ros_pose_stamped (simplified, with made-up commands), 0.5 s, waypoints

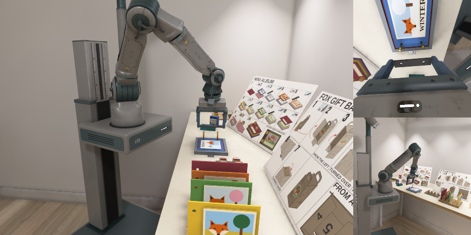R 412 148 75, -9 20 -98, -91 -41 0, 99. Base. Camera 791 -772 370, -50 83 -26, 86 52 0
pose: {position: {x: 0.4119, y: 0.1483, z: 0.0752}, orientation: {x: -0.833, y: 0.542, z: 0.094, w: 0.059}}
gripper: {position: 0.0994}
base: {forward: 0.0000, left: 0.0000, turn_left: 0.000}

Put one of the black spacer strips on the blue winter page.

pose: {position: {x: 0.4151, y: 0.1387, z: 0.0718}, orientation: {x: -0.836, y: 0.539, z: 0.087, w: 0.051}}
gripper: {position: 0.0896}
base: {forward: 0.0001, left: 0.0000, turn_left: 0.000}
